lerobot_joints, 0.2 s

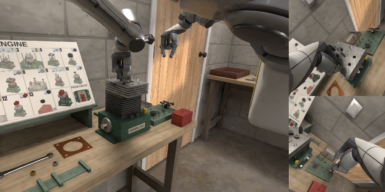R joints 101 81 -97 134 62 -64 84, 592 -246 352, 0 0 -100, 100 -1 0, 11, tips 15 31 134, 17 70 135, 7 47 80, -11 44 71. L joints 99 50 -103 122 50 -51 86, 610 16 255, -1 0 -100, -89 45 1, 0, tips 17 -38 134, 17 -63 135, 7 -48 76, -11 -43 68. Torso joints 691. Base. Camera 42 512 422, 64 -71 -29, -73 -68 6
{"right_j1.pos": 100.6, "right_j2.pos": 81.4, "right_j3.pos": -97.0, "right_j4.pos": 134.4, "right_j5.pos": 62.1, "right_j6.pos": -63.6, "right_j7.pos": 84.4, "right_grip.pos": 10, "right_thumb_x.pos": 15.5, "right_thumb_y.pos": 31.5, "right_thumb_z.pos": 133.7, "right_index_x.pos": 16.9, "right_index_y.pos": 70.0, "right_index_z.pos": 135.2, "right_middle_x.pos": 6.8, "right_middle_y.pos": 47.1, "right_middle_z.pos": 79.9, "right_ring_x.pos": -10.6, "right_ring_y.pos": 43.6, "right_ring_z.pos": 71.1, "left_j1.pos": 98.5, "left_j2.pos": 49.6, "left_j3.pos": -103.0, "left_j4.pos": 121.8, "left_j5.pos": 49.6, "left_j6.pos": -50.8, "left_j7.pos": 86.2, "left_grip.pos": 0, "left_thumb_x.pos": 16.6, "left_thumb_y.pos": -38.5, "left_thumb_z.pos": 133.7, "left_index_x.pos": 17.3, "left_index_y.pos": -62.7, "left_index_z.pos": 135.3, "left_middle_x.pos": 7.1, "left_middle_y.pos": -47.5, "left_middle_z.pos": 76.3, "left_ring_x.pos": -10.8, "left_ring_y.pos": -43.3, "left_ring_z.pos": 68.1, "t1.pos": 691.2, "forward.pos": 0.0, "left.pos": 0.0, "turn_left.pos": 0.0}

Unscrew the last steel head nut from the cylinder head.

{"right_j1.pos": 100.7, "right_j2.pos": 81.4, "right_j3.pos": -97.0, "right_j4.pos": 134.3, "right_j5.pos": 62.2, "right_j6.pos": -63.7, "right_j7.pos": 84.3, "right_grip.pos": 10, "right_thumb_x.pos": 15.6, "right_thumb_y.pos": 31.4, "right_thumb_z.pos": 133.7, "right_index_x.pos": 16.8, "right_index_y.pos": 69.6, "right_index_z.pos": 135.1, "right_middle_x.pos": 6.8, "right_middle_y.pos": 47.2, "right_middle_z.pos": 80.1, "right_ring_x.pos": -10.6, "right_ring_y.pos": 43.8, "right_ring_z.pos": 70.8, "left_j1.pos": 99.6, "left_j2.pos": 43.5, "left_j3.pos": -101.3, "left_j4.pos": 122.2, "left_j5.pos": 52.4, "left_j6.pos": -71.1, "left_j7.pos": 111.4, "left_grip.pos": 0, "left_thumb_x.pos": 16.6, "left_thumb_y.pos": -47.4, "left_thumb_z.pos": 130.8, "left_index_x.pos": 19.0, "left_index_y.pos": -50.9, "left_index_z.pos": 131.6, "left_middle_x.pos": 7.1, "left_middle_y.pos": -47.5, "left_middle_z.pos": 73.9, "left_ring_x.pos": -10.8, "left_ring_y.pos": -43.2, "left_ring_z.pos": 65.9, "t1.pos": 690.1, "forward.pos": 0.0, "left.pos": 0.0, "turn_left.pos": 0.0}
